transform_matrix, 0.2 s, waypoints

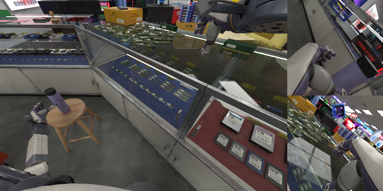R 539 -90 1052, 50 9 -86, 85 14 50, 74, tips 15 2 124, 23 91 125, 6 92 125, -10 40 66, -21 39 60. L 455 764 609, 99 9 -7, 9 -100 -1, 92, tips 15 7 124, 21 -100 125, 4 -100 125, -13 -100 121, -28 -100 105. Head 12 45. Camera 129 17 1175, 69 15 -71, 21 -98 0
right matrix: -0.164 0.852 0.497 0.539 0.986 0.139 0.086 -0.090 0.004 0.504 -0.864 1.052; gripper: 0.074; thumb: 0.015 0.002 0.124; index: 0.023 0.091 0.125; middle: 0.006 0.092 0.125; ring: -0.010 0.040 0.066; little: -0.021 0.039 0.060
left matrix: 0.073 0.092 0.993 0.455 -0.001 -0.996 0.092 0.764 0.997 -0.008 -0.072 0.609; gripper: 0.092; thumb: 0.015 0.007 0.124; index: 0.021 -0.100 0.125; middle: 0.004 -0.100 0.125; ring: -0.013 -0.100 0.121; little: -0.028 -0.100 0.105
head: 0.211 0.785

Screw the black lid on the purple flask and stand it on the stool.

right matrix: -0.163 0.853 0.497 0.539 0.987 0.139 0.085 -0.090 0.004 0.504 -0.864 1.052; thumb: 0.015 0.003 0.124; index: 0.024 0.091 0.125; little: -0.021 0.039 0.059
left matrix: 0.070 0.089 0.994 0.432 -0.003 -0.996 0.090 0.763 0.998 -0.009 -0.069 0.629
head: 0.212 0.785
